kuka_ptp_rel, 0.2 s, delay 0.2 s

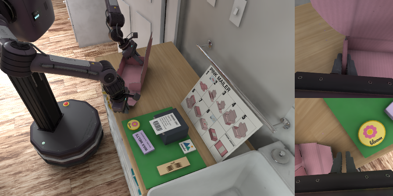R joints 90 41 -118 79 -48 10 -49, 577 -226 37, 14 23 -96, 0 -97 -23, 9. L joints 78 40 -111 101 -36 -48 -45, 567 144 39, 65 2 -76, 2 -100 -1, 9. Torso joints 749. Base. Camera 810 -889 885, -13 66 -74, 98 20 0

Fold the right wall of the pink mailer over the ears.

R: PTP_REL {A1 -1.60, A2 3.85, A3 2.64, A4 4.85, A5 5.27, A6 -1.02, A7 1.22}
R: GRIP(9.5)
L: PTP_REL {A1 -0.01, A2 -0.06, A3 0.03, A4 -0.08, A5 -0.06, A6 0.04, A7 0.02}
L: GRIP(7.2)
